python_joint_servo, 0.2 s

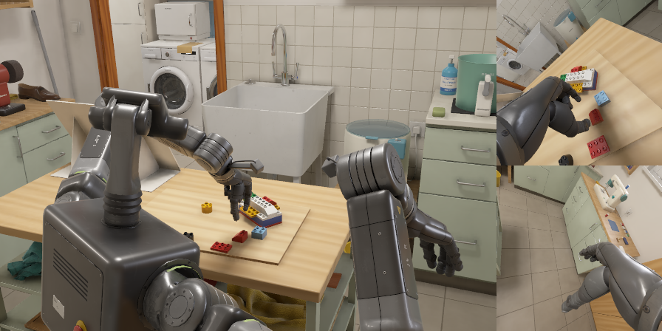R joints 145 89 -77 122 95 -111 43, 329 -406 232, 0 1 -100, 98 -20 0, 96, tips 15 -12 123, 21 106 124, 4 106 125, -13 107 122, -28 104 102. L joints 138 40 -112 125 79 -88 107, 464 164 89, 1 1 -100, -90 -43 -1, 25, tips 15 -19 124, 15 -75 125, 7 -44 74, -10 -40 66, -21 -39 59. Torso joints 167. Base. Camera -296 -776 687, 60 71 -36, 76 -65 -3
right.servo_j([2.523, 1.550, -1.345, 2.133, 1.666, -1.931, 0.742])
right.gripper.move(0.096)
right.move_thumb(0.015, -0.012, 0.123)
right.move_index(0.021, 0.106, 0.124)
right.move_middle(0.004, 0.106, 0.125)
right.move_ring(-0.013, 0.107, 0.122)
right.move_little(-0.028, 0.104, 0.102)
left.servo_j([2.407, 0.695, -1.946, 2.184, 1.377, -1.533, 1.868])
left.gripper.move(0.025)
left.move_thumb(0.015, -0.019, 0.124)
left.move_index(0.015, -0.075, 0.125)
left.move_middle(0.007, -0.044, 0.074)
left.move_ring(-0.010, -0.040, 0.066)
left.move_little(-0.021, -0.039, 0.059)
torso.move(0.167)
base.move(0.000, 0.000, 0.000)

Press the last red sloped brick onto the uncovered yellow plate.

right.servo_j([2.524, 1.548, -1.344, 2.132, 1.667, -1.933, 0.742])
left.servo_j([2.371, 0.702, -1.982, 2.231, 1.316, -1.486, 1.895])
left.move_middle(0.007, -0.044, 0.073)
left.move_little(-0.022, -0.039, 0.060)
